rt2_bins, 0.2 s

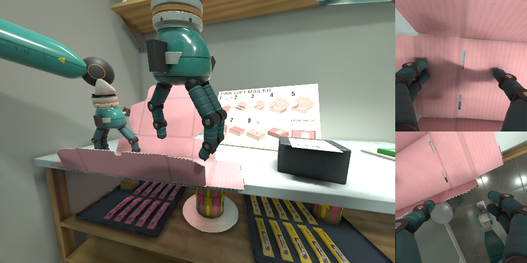R 387 100 904, 25 7 -96, -32 -93 -16, 84, tips 0 -52 146, 12 50 147, -12 50 147. L 514 360 820, 22 3 -97, 3 -100 -3, 104, tips 0 61 145, 12 -60 147, -12 -60 147. Base. Head 14 8. Camera 180 22 945, 96 24 -14, 24 -97 0

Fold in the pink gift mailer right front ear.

0 121 112 124 117 127 183 78 128 128 128 128 129 128 128 129 128 128 128 128 128 128 128 33 128 128 128 128 128 128 128 128 128 128 128 128 128 128
